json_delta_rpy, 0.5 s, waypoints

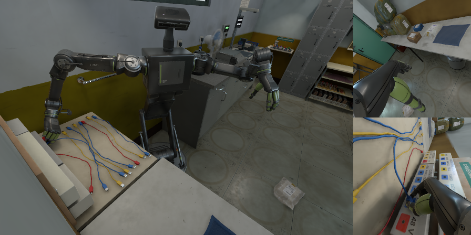R 101 -722 57, 33 -57 -75, 86 51 -2, 0, tips 18 38 124, 16 61 126, 7 45 62, -10 43 56, -22 42 51. L 498 314 391, 0 0 -100, -100 0 0, 96, tips 15 12 123, 21 -106 124, 4 -106 125, -13 -107 122, -28 -104 102. Base. Camera 948 -364 763, -72 36 -59, 39 92 9

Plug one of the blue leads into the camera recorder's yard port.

{"right": {"position": {"x": 0.4, "y": -0.3, "z": 0.8}, "rotation": {"roll": -0.5, "pitch": -0.4, "yaw": -0.5}, "grip": 0.06, "thumb": {"thumb_x": -0.1, "thumb_y": -4.3, "thumb_z": 0.4}, "index": {"index_x": -0.4, "index_y": 4.5, "index_z": 0.2}, "middle": {"middle_x": 0.0, "middle_y": 0.1, "middle_z": 0.0}, "ring": {"ring_x": -0.4, "ring_y": -0.4, "ring_z": -0.2}, "little": {"little_x": 0.4, "little_y": 0.0, "little_z": 0.0}}, "left": {"position": {"x": 0.1, "y": -0.3, "z": 0.2}, "rotation": {"roll": 0.0, "pitch": 0.1, "yaw": 0.0}}, "base": {"forward": 0.0, "left": 0.1, "turn_left": 0.0}}
